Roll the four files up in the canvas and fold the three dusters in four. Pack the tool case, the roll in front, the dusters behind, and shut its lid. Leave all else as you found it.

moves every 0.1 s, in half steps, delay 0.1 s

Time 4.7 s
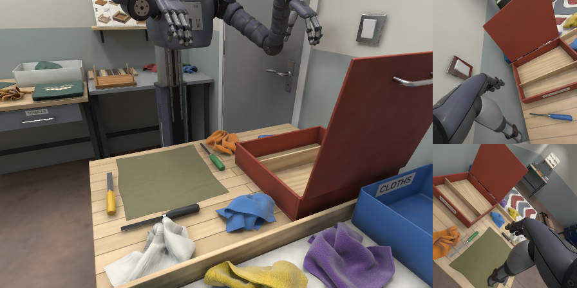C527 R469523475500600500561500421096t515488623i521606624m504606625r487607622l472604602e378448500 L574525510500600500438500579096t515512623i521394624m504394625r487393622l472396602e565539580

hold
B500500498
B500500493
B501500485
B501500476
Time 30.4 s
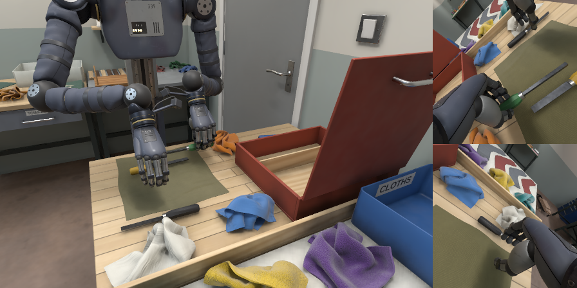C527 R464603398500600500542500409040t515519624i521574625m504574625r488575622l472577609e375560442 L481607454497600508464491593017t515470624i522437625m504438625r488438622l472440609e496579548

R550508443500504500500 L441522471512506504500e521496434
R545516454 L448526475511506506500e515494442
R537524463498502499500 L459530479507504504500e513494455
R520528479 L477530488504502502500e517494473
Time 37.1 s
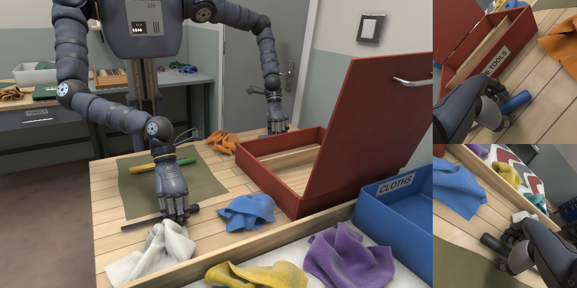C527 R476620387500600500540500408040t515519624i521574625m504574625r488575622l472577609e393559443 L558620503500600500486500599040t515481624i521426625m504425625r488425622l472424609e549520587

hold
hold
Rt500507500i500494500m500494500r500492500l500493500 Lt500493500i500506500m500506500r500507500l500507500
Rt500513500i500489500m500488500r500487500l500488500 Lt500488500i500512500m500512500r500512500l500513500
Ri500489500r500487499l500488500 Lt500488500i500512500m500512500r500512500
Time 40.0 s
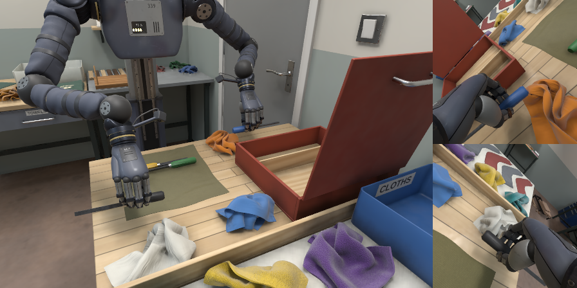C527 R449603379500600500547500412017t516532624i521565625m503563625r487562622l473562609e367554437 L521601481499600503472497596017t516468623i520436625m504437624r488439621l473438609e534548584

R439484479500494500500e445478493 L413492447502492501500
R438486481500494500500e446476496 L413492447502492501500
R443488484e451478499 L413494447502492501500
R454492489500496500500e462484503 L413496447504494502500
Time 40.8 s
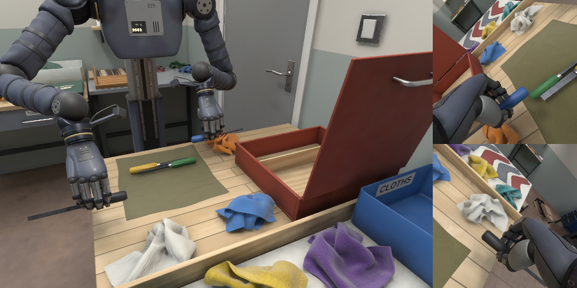C527 R433600374500600500554500416017t516532624i521565625m504563625r487562622l473562609e351547437 L484601458497600508467492594017t515468624i520436625m504437625r487438621l473438609e507576551

R489498503500496500500 L416508445504502502500
R489500503500496500500 L414506444504502502500e465508416
R490500502500496500500 L414508444504502502500e471500414
R490500502500494500500 L419508444504502502500e457498423
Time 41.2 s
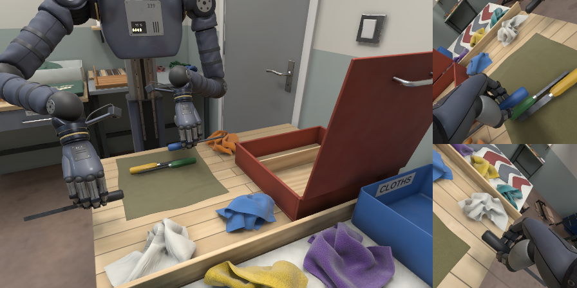C527 R431600374500600500556500417017t516532624i521565625m504563625r487562622l473562609e349547438 L468603447497599510468489594017t515468624i520436625m504437625r487438621l473438609e498578533

R492498503500494500500 L418508445504502502500
R489498503500496500500 L420510446502502501500
R492498503500496500500 L427516455502502501500t498470487e465486441
L448524470e496486452
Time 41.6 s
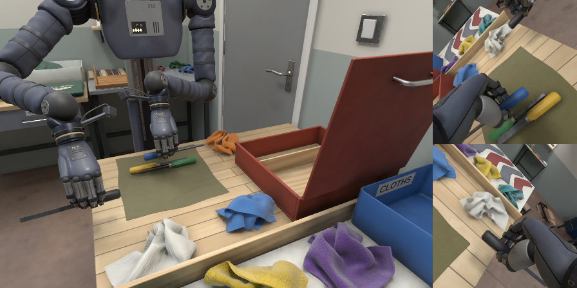C527 R429600375500600500559500419017t516532624i521565625m504563625r487562622l473562609e347546438 L449606435496599513470486594017t515468624i520436625m504437625r487438622l473438609e487577519

R500500500 L471528482e510488469
L484524492e509492482
L491516495e506494489
Le503498495
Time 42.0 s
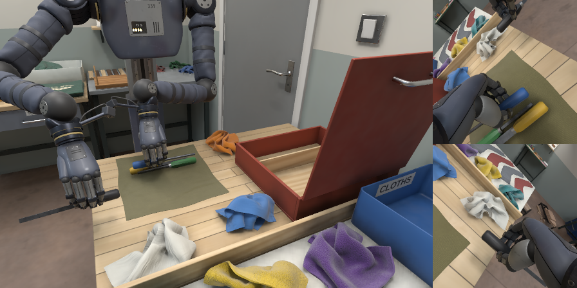C527 R429600375500600500559500419017t516532624i521565625m504563625r487562622l473562609e347546438 L446611433496599513470486594017t514469624i520436625m504437625r487438622l473438609e488575514

L498500499
hold
hold
L500504500
L497510501502498501500e508496493
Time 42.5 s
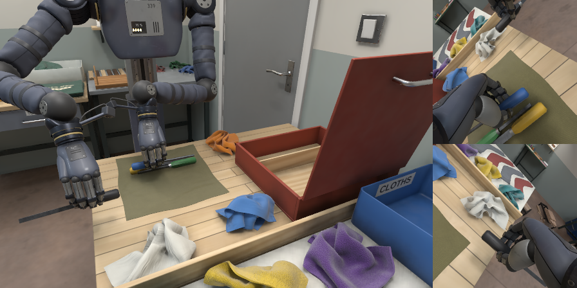C527 R429600375500600500559500419017t516532624i521565625m504563625r487562622l473562609e347546438 L446611433496599513470486594017t514469624i520436625m504437625r487438622l473438609e488575514

L497516501504496502500e511494488
L498520499504494502500e508496489
L498522499502494501500e503496490
L496522498503494499500e503496490
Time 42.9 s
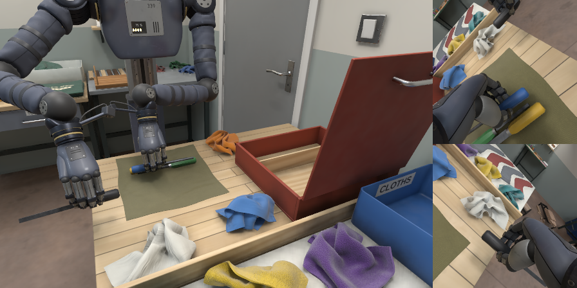C527 R429600375500600500559500419017t516532624i521565625m504563625r487562622l473562609e347546438 L445615433494599515467484593017t514469624i520436625m504437625r487438622l473438609e490574511

L497518501502496501500e506494489
L497512501502498501500e507494490
L500506500
Rt498528488i499482493m501492496 L501502498500498500500
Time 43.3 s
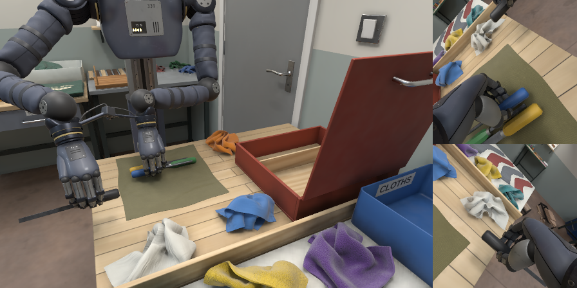C527 R429600375500600500559500419017t516532624i521565625m504563625r487562622l473562609e347546438 L444618432494598516465483592017t514469624i520436625m504437625r487438622l473438609e491572510

hold
hold
Rt500530487i500481493m500491496r501495498 Lt500477491i500514495m501506497r501504499
Rt500531486 Lt500492498i500505499m500502499r500501500
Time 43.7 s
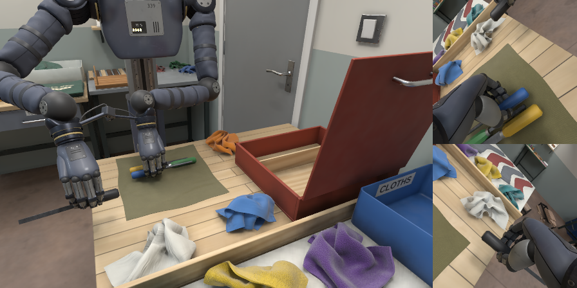C527 R429600375500600500559500419017t515532624i520564625m505563625r487562622l473562609e347546438 L445618432494599516464483592017t514469624i520436625m504437625r487438622l473438609e491573510

Lt500501500i500499500m500499500r500499500l500499500
Lt500502500i500498500m500498500r500498500l500497500
Rt501531486 Lt500503500i500497500m500497500r500497500l500496500
Lt500503500i500496500m500496500r500496500l500495500
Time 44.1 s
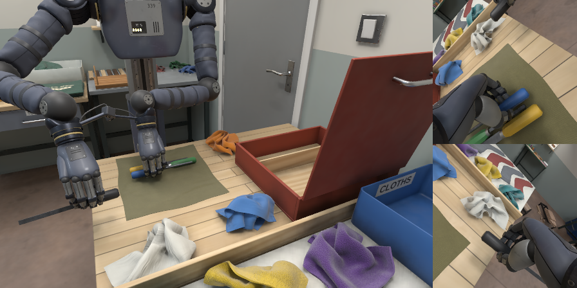C527 R429600375500600500559500419017t515532624i521564625m504563625r487562622l473562609e347546438 L445618432494599516464483592022t514471624i520434625m504434625r487435622l473436609e491573510

Lt500504500r500495500l500495500
Li500499500l500494500
Lt501502500i501500500
Li501500500
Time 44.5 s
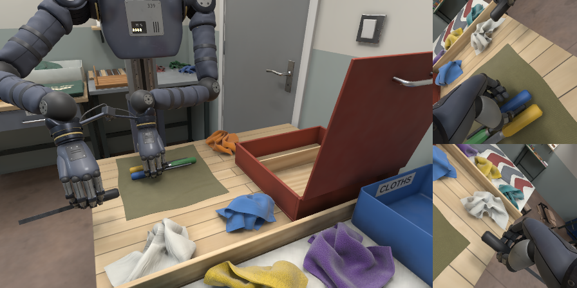C527 R429600375500600500559500419017t515532624i521564625m504563625r487562622l473562609e347546438 L445618432494599516464483592029t514475624i520431625m504431625r487431622l473429609e491573510

hold
Lr501500500
hold
L499498502
R501498503 L501486503
R500498504 L503472504498500499500
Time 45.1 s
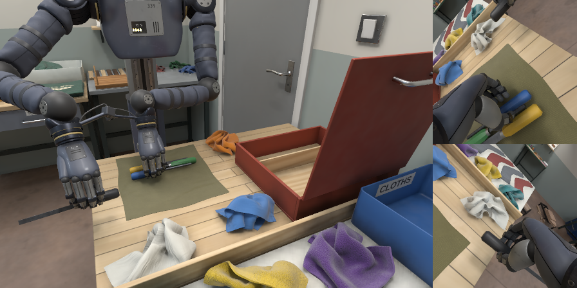C527 R429600375500600500559500419017t515532624i521564625m504563625r487562622l473562609e347546438 L444617433494599516464483592029t515475624i521431625m504431625r488430622l473428609e491573510

R499500506 L507454504496500498500
R502500510 L512444511495502497500
R510502523502502501500 L532450530494504499500
R521504538504502502500 L553464553496504500500e560506541
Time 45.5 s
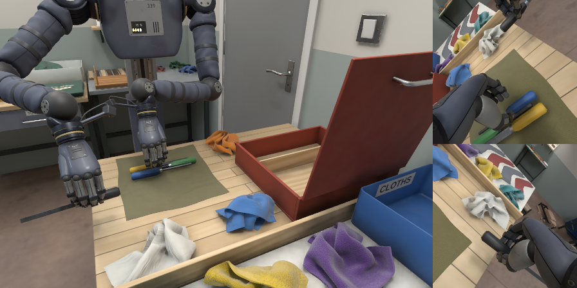C527 R430600379500600501559501419017t515532624i521564625m504563625r487562622l473562609e346546439 L449606437495599512465487593029t515475624i521431625m504431625r488430622l473428609e495573512

R527504548504502505500 L567476567498506499500e575504555
R528502549 L572484570496506498500e575500564
R529504547504500502500 L572488570496506498500e575496571
R525506547505500503500 L569488570498506499500e574488575
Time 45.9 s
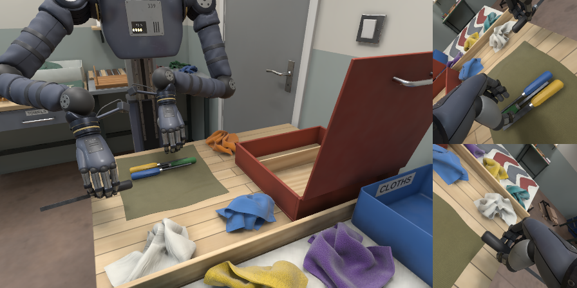C527 R436601389497600503558504419017t515532624i521564625m504563625r487562622l473562609e348549440 L465602452497600509469490595029t515475624i521431625m504431625r488430622l473428609e511573525

R525504547505500503500t502531487 L569488570498506499500e574480578
R528504546505500503500 L570490569496506498500e575472580
R533504549504502505500 L566492568496506498500
R537504554 L560492566496506498500
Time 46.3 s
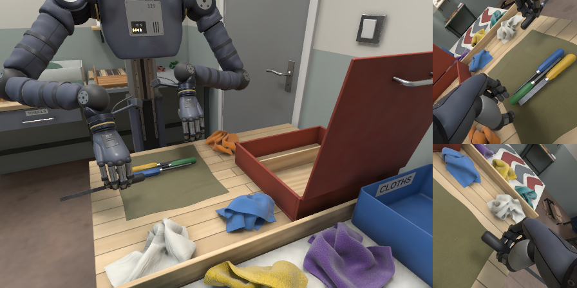C527 R442602400495600507557508418017t515532624i521564625m504563624r487562622l473562609e352552441 L479600467498600507474493596029t515475624i521431625m504431625r488430622l473428609e527567543

R545508564504500502500 L547494556498506499500
R553510575504500502500 L533496545498504499500
R557510580504502502500 L527500539496504498500
R560510579e552528514 L527500539496506500500
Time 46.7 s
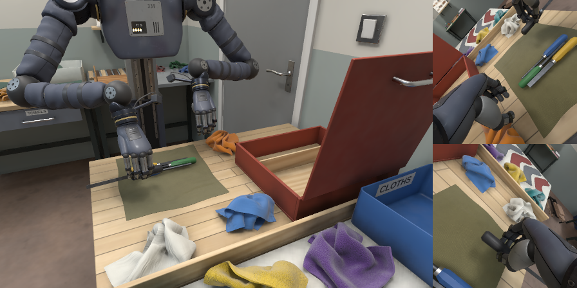C527 R453604416494599509556511418017t515532624i521564625m504563624r487562622l473562609e361559444 L486599476499600504477496597029t515475624i521431625m504431625r488430622l473428609e536559556

R560510579504500502500 L529500540496506500500
R560510579t502530487i499482493m500492497 L528500542496504498500
R560510579504500502500 L526502541496504498500
R557512575504502502500 L526502541496504500500
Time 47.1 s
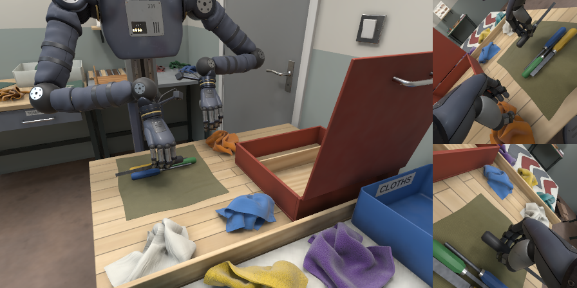C527 R464606431493599511556513418017t516532624i521564625m504563624r487562621l473562609e373565448 L492599484500600501480499598029t515475624i521431625m504431625r488430622l473428609e543549567

R548518559503502504500 L521500538497504501500
R536528539503500504500 L515500531
R521528520505500503500 L509500521
R511522508 L504498514
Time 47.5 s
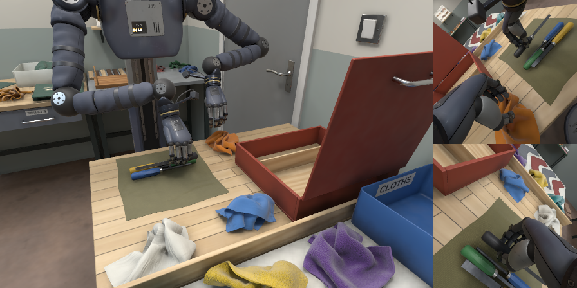C527 R473612441490599514555517418017t516532624i521564625m504563624r487562621l473562609e382568453 L495599491500600500482500598029t515475624i521431625m504431625r488430622l473428609e547539573

R505510503
L501500503
hold
hold
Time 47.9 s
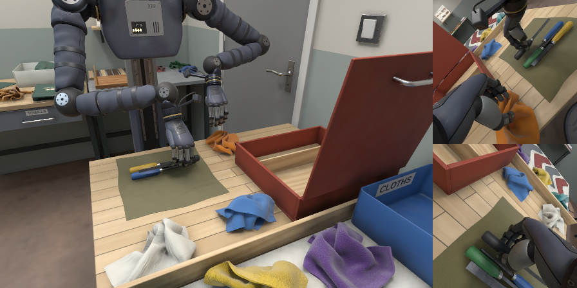C527 R473613441490599514555517418017t516532624i521564625m504563624r487562621l473562609e383568454 L496599492500600500482500598029t515475624i521431625m504431625r488430622l473428609e548538574

R498512499500502500500
R497522501500504500500
R498526504500506500500e500502504
R499524502500506500500
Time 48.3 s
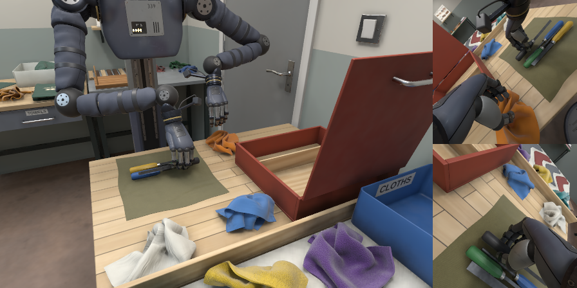C527 R473616441491598514553517417017t516532624i521564625m504563624r487562621l473562609e383569455 L496599492500600500482500598029t515475624i521431625m504431625r488430622l473428609e548538574

R500516500
hold
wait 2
Rt501516495i500490497m500496499r500498499
Rt500501500i500499500m500499500r500499500
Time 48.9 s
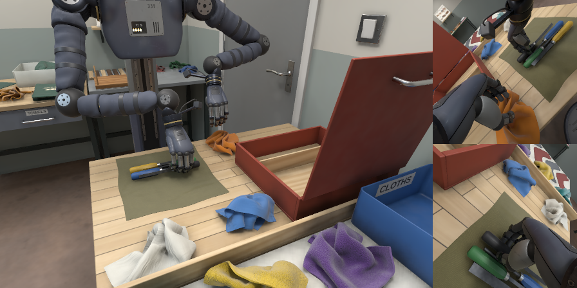C527 R473618441491598515552517416018t516531624i521565625m504564625r487562621l473562609e383569455 L496599492500600500482500598029t515475624i521431625m504431625r488430622l473428609e548538574

Rt500499500i500502500m500502500r500502500l500502500
Rt500498500i500503500m500503500r500503500l500503500
Rt500497500i500504500m500504500r500505500l500505500
Rt500497500i500504500m500504500r500504500l500504500
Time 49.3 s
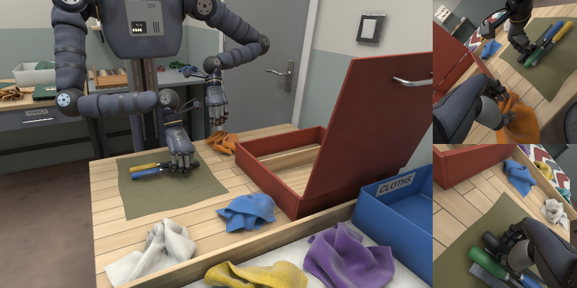C527 R473618441491598515552517416023t516529624i521568625m504566625r487565621l473565609e383569455 L496599492500600500482500598029t515475624i521431625m504431625r488430622l473428609e548538574

Rt500495500i500501500m500502500r500505500l500506500
Rm500501500l500506500
Rt499498500
hold
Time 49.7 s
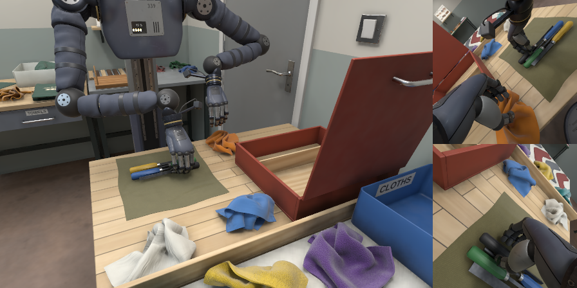C527 R473618441491598515552517416029t515524624i521569625m504569625r487570621l473572609e383569455 L496599492500600500482500598029t515475624i521431625m504431625r488430622l473428609e548538574

hold
hold
R497486501t500498500i500502500m500503500r500502500l500502500 Lt500508500i500492500m500492500r500492500l500492500
R496470500498500499500
R491454500496500498500i500502500
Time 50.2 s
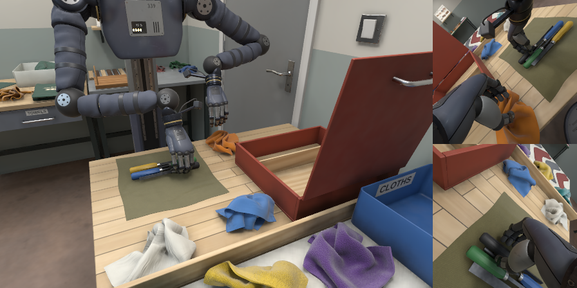C527 R473616441491599515552517416031t515524624i521570625m504570625r487570622l473573609e383569455 L496599492500600500482500598036t515479624i521427625m504428625r488427622l473425609e548538574

R478446502495500497500 L498500499
R449454507493500496500 L489502499
R420470514493498496500 L483506498500498500500
R402484518495498497500e399490503 L479506498500496500500
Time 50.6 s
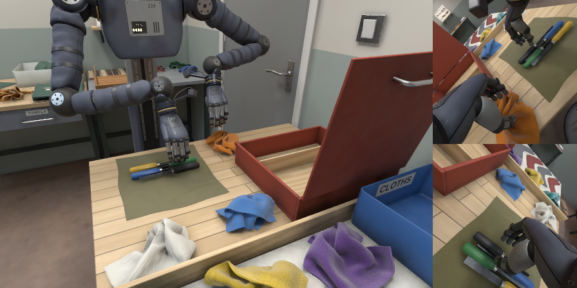C527 R463606442494599509552511416033t515523624i521571625m504571625r487572622l473574609e372568454 L494600491499600500482500598045t515483624i521423625m503423625r488423622l473421609e546541573

R398490518496498495500e393482507 L479504498500496500500e486526493
R400494518495498497500e390474512 L480506499500496500500e484526492
R403494517495498497500 L481506497498496499500e481526492
R409498522495498497500 L475508496500496500500
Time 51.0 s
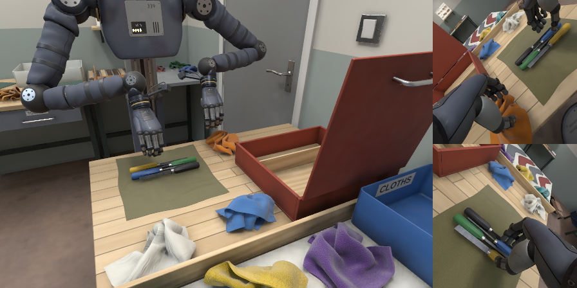C527 R441604446497600505554506416033t515523624i521571625m504571625r487572622l473574609e349563456 L490601491500600500478500598045t515483624i521423625m503423625r488423622l473421609e543546572

R415502528493498496500 L466510491500496500500
R432510534493500496500 L452518484498494499500
R450516539495500497500 L439524479496494498500
R460520542495500497500 L433524474496494498500
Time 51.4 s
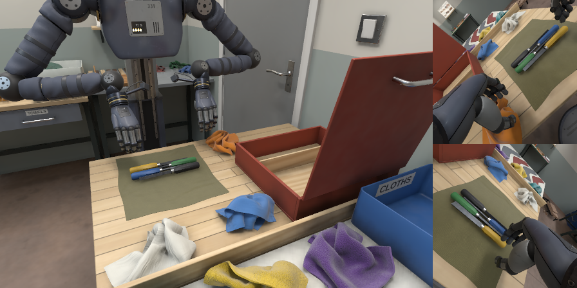C527 R426606453500600500554500416033t515523624i521571625m504572625r487572622l473574609e332556462 L480605488500600499475501597045t515483624i521423625m503423625r488423622l473421609e532558569

R462522541495500497500 L433526474496494498500
R470528536496500498500 L446530478498494499500
R477534526498500499500 L460536486e461526484
R488540514498500499500 L480540492e482512491
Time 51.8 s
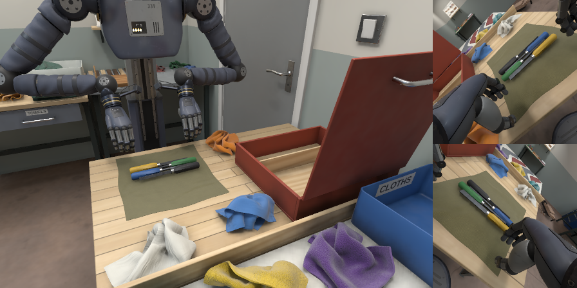C527 R420611460501600497555497416033t515523624i521571625m504572625r487572622l473574609e326554469 L469610483501600497471503596045t515483624i521423625m504423625r488423622l473421609e519569564

R497540505 L493540496e494504499
R502532501 L498532499497498501500e496502503
R500522500 L500522500
R500512500 L500512500500500500500
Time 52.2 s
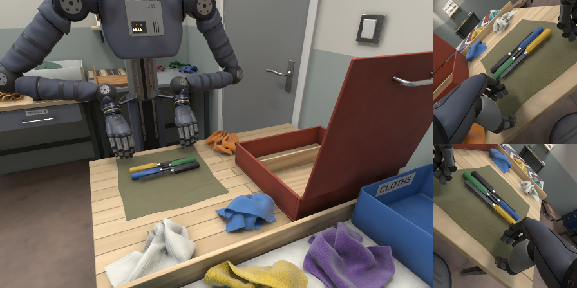C527 R419619461502600497555496416033t515523624i521571625m504572625r487572622l473574609e326555470 L467619482501600496470504595045t515483624i521423625m504423625r488423622l473421609e518569564

hold
hold
hold
R500504500t500494500i500506500m500505500r500506500l500506500 L500504500
R498512499 L500510500
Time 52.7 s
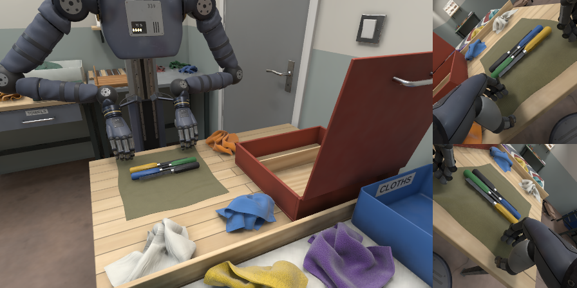C527 R419619461502600497555496416035t515522624i521572625m504572625r487573622l473575609e326555470 L467619482501600497471504596045t515483624i521423625m504423625r488423622l473421609e518569564

R500514500
R500510500
L500502500
hold
